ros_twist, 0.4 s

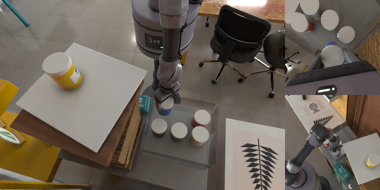R 439 94 1081, 0 0 -100, 78 -63 0, 80. Camera 814 124 1841, -45 -18 -87, -24 97 -7

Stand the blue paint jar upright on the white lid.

twist: {linear: {x: 0.000, y: 0.088, z: 0.192}, angular: {x: -0.01, y: -0.01, z: 0.23}}
gripper: {position: 0.070}
